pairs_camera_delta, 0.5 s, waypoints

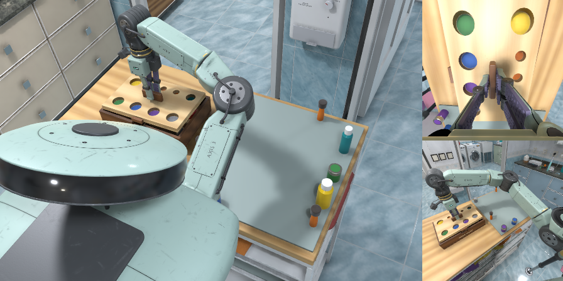R -181 -147 1322, 8 69 72, 46 -66 59, 12. Base. Camera 997, -8 -65 -75

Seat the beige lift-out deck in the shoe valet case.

position x=+0 y=+4 z=+9 rotation rx=+1.1 ry=+0.0 rz=+0.1 grip=-11 | base forward=+0 left=+0 turn_left=+0.0
